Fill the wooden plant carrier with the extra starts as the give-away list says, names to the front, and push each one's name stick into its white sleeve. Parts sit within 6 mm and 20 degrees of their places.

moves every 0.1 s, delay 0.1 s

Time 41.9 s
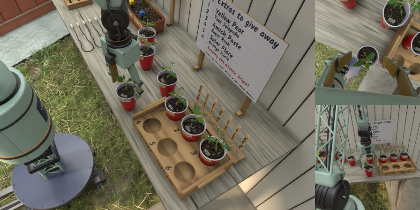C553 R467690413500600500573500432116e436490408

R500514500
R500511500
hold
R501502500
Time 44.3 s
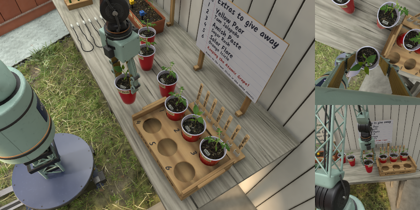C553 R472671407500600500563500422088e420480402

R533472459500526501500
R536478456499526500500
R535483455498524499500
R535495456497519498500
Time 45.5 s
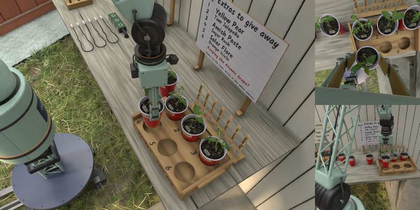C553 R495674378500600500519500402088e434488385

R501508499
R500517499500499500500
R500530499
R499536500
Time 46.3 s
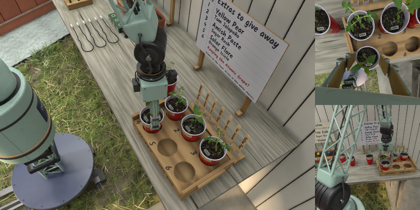C553 R495691378500600500520500402088e448499383

R499502500
hold
hold
hold
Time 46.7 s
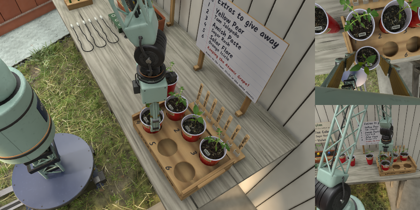C553 R495692378500600500520500402113e448499383

hold
hold
hold
R500493500
R500483500
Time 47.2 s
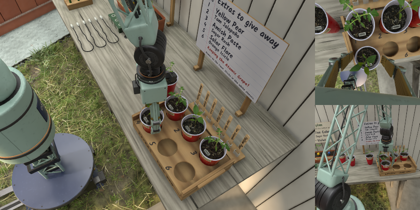C553 R495691378500600500520500402116e448499383

R500467500
R500455501500500500494
R500447501
R500445505
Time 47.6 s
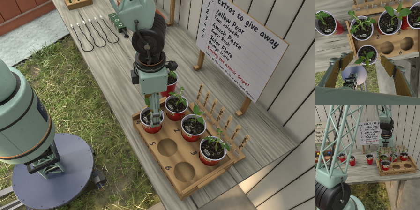C553 R495672378501600500520500402110e434488385

R499451518
R498461534
R498478548500501501500
R497491555500502501500
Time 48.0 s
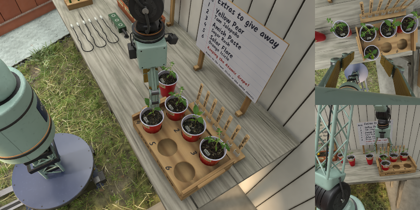C553 R494658393501600499519499402110e421480392

R497499558501502501500
R497501559501502501500
R497502559502502501500
R496502560
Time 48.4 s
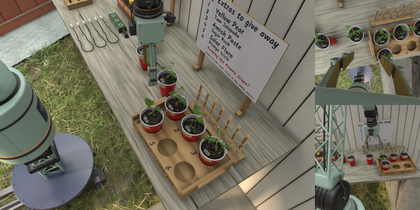C553 R493658414500600498516498401110e420481405

R497502559502502500500
R497502559
R496503559503502500500
R496502558
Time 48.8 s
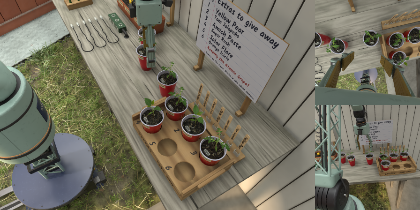C553 R491659438500600498514498401110e420482417

R496502559503502500500
R497502560
R497503559502502501500
R497502559502502501500
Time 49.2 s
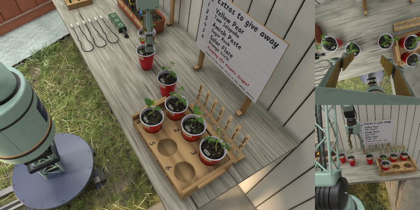C553 R490659464500600498511498401110e420485430

R496503560503502500500
R496502560503502500500
R496503559
R497503559502502500500
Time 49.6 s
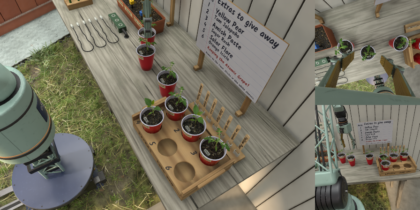C553 R488660488500600498508498400110e421489443

R496504559502502500500
R497507558
R497513549503501500500
R498517537
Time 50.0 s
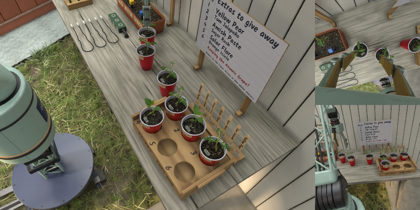C553 R487663510500600498506498400110e422495456

R498517521
R500513510502500500500
hold
hold
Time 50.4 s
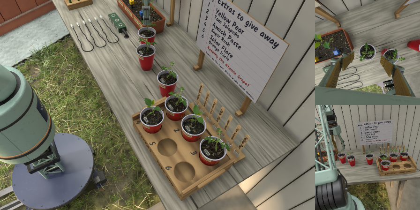C553 R487668514500600499506499400110e424499461

R500500500
hold
R500502500
R500508500
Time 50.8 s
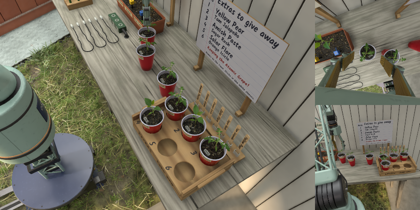C553 R487668514500600500506500400110e424499460

R500517500
R500532500
R500540500
R500537500
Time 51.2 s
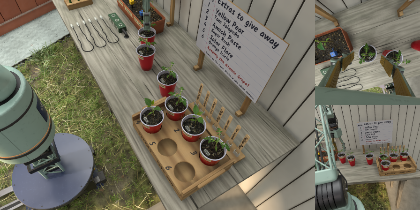C553 R487681514499600499506499400110e429504465

R499524500
R499510500
R500503500
hold
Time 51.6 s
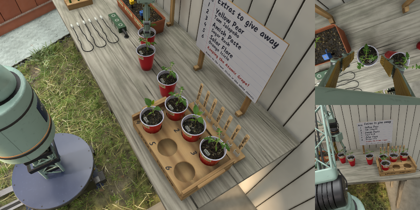C553 R487686514500600500506500400110e432508467

hold
R500504500
R500509500
R500514500
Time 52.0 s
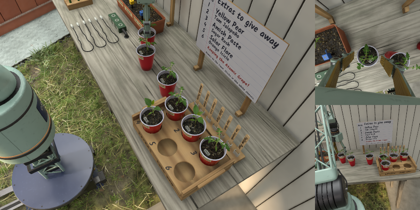C553 R487688514500600500506500400110e432509468

R500516500500501500500
R500514500
R500510500
R500505500
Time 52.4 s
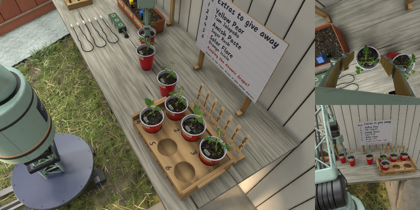C553 R487693514500600500505500400110e435512470

hold
hold
R499500500500500500474
hold
hold
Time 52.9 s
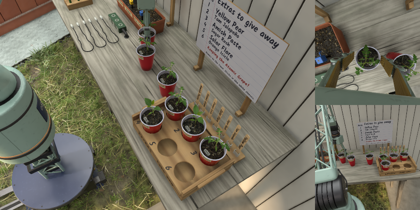C553 R487693514500600500505500400105e435512470

hold
hold
hold
R500500500500500500494
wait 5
R500493500
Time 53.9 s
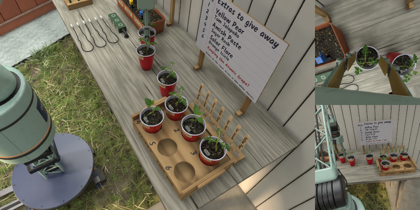C553 R487693514500600500505500400088e435512470

R501483500
R500466500
R500453500
R500444499
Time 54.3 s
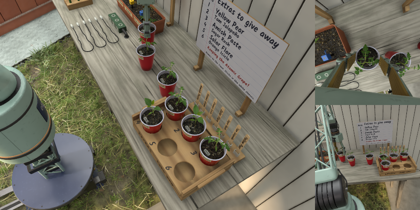C553 R487681514500600500505500400088e430505465

R501442499
R501442496
R501442492
R503444484500501500500
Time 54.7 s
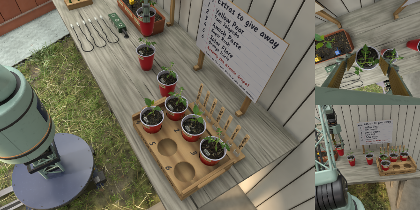C553 R487655511500600500505500400088e419494456

R504448476500502501500
R505455466500503501500
R506462459499503501500
R507471451499503501500
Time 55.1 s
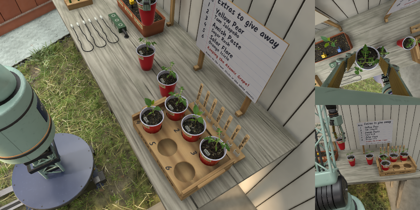C553 R489637497500600502501502400088e412484442

R509479447498503500500
R509488443
R508494442498502500500
R509497441498503500500
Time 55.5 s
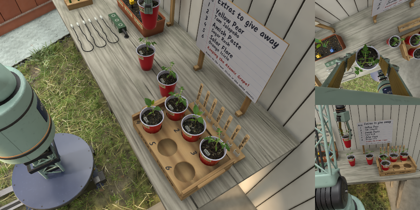C553 R493632474500600502497502400088e408479429

R509499441498503500500
R509499441498503500500
R509499441498503500500
R508500441498503500500
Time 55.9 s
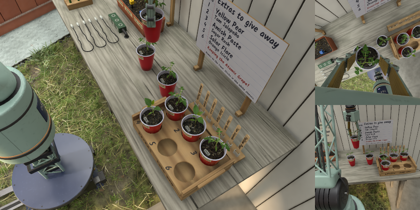C553 R496632450500600502493502400088e408476417

R508500442
R509499442497502500500
R509499441497503500500
R508500441497503500500
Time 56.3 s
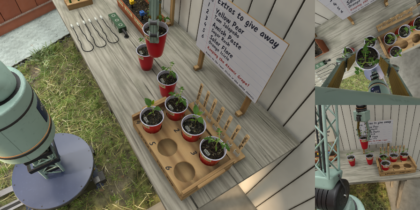C553 R499632429500600502490502400088e408475407

R508500441498503500500
R508500442498503500500
R509500442498503500500
R509500441497503499500
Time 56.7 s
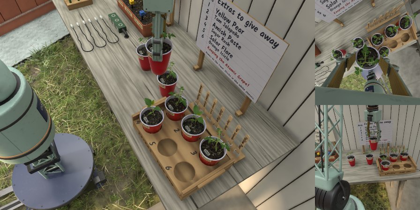C553 R503632402499600502486502401088e410475398

R509499441497503499500
R509499441
R509500441498502500500
R509503442498503500500
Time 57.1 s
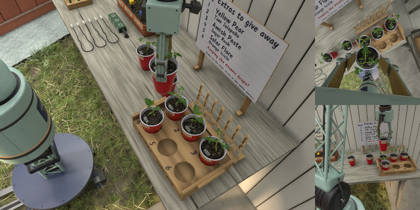C553 R506631378500600502483502402088e412476388

R508507443498503500500
R508518447497503500500
R507529452497503500500
R505543465
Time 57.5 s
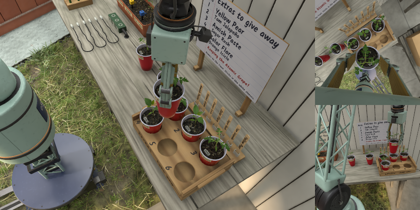C553 R509638360499600502479502402088e419480378

R503552477498502499500
R502558490
R501557496498501499500
R500551500
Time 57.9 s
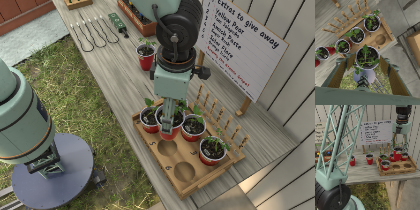C553 R510663353499600500477500403088e433489372

R500542501
R499528501
R499516500
R500506500
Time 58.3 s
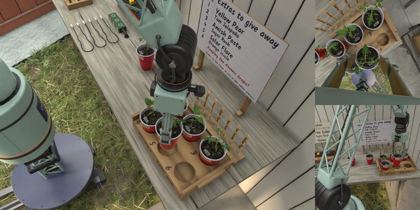C553 R510673354500600500477500403088e441495371

hold
hold
hold
R500507499
R500516498
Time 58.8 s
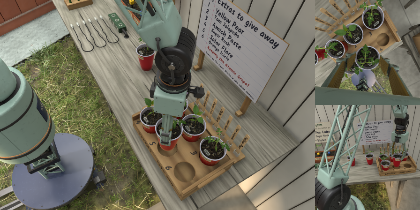C553 R510675354500600500477500403088e442495370

R501529499
R500535500
R500533500
R500524500
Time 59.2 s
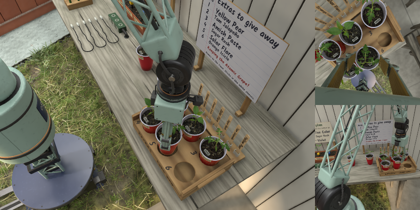C553 R510688353499600500477500403088e450503368

R500512500
R500506500500501499527
hold
R500501500500500500500
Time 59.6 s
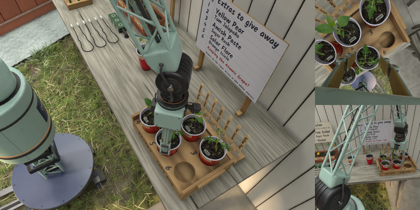C553 R510691353500600500476500403091e452505367

hold
hold
hold
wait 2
R500492500
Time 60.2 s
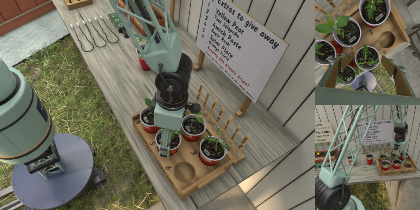C553 R510691353500600500476500403115e452505368

R500482500
R499466500
R500454500500500500510
R500445501
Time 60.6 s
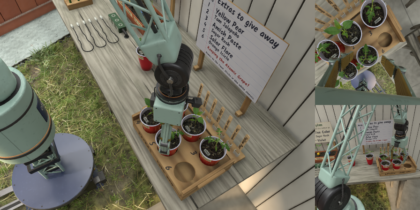C553 R510676353501600500476500403115e444498370

R500444505
R500453521
R501464538
R503481551500501501500
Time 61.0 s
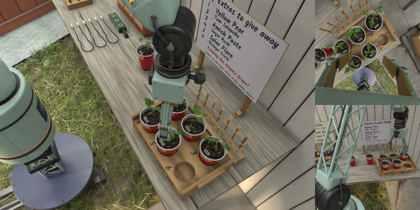C553 R510658364501600499476500403125e431488377

R502493557
R502501560
R501503561
R501504560502501501500
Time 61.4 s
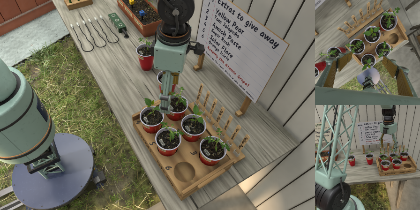C553 R511658388500600498475498403125e431486390

R501504560
R502504560502501500500
R501504560
R501506560502501500500
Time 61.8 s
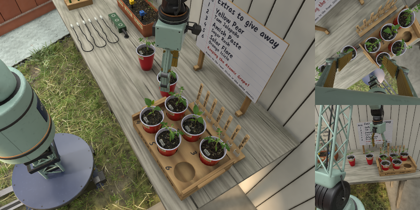C553 R511659409500600498474498404125e432487403

R501508558
R502513550
R501518539
R500518523
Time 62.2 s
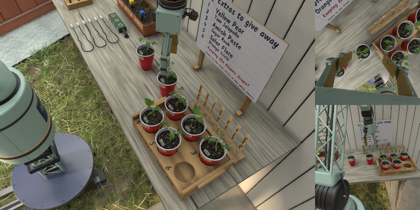C553 R512664429500600498473497404125e436491414

R500513510
hold
R500503500
hold
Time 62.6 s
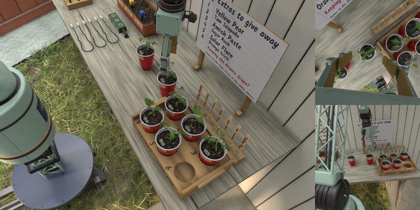C553 R512667432500600499473499404125e438493415

hold
R500508500
R500517500
R500532500
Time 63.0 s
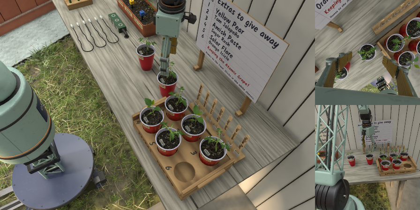C553 R512671432500600500473500404125e440494415

R500540500
R500537500
R500525500
R500510500
